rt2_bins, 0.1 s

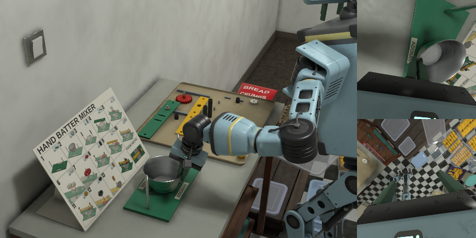R 383 -347 346, 0 0 -100, 0 -100 0, 110. L 196 665 77, 22 11 -97, 85 46 24, 4. Base. Camera -730 1453 1067, 65 -54 -53, -64 -77 1

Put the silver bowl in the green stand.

0 128 128 128 128 128 128 0 128 128 126 128 128 128 254 128 128 128
